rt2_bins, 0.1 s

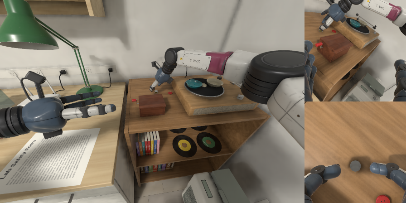R 903 -109 37, 37 29 -88, 68 -73 5, 42, tips 0 -30 129, 23 103 129, 0 29 130, -23 103 129. L 596 103 177, 47 -86 -19, -78 -50 38, 126, tips 0 76 145, 23 -74 147, 0 -74 147, -23 -74 147. Camera 342 -11 370, 78 -10 -62, -13 -99 0

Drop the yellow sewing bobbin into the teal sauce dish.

0 128 128 128 128 128 128 170 128 128 128 128 128 128 128 128 128 128 128 128 128 128 128 128 128 128 0 128 128 128 128 128 128 128 128 128 128 128 128
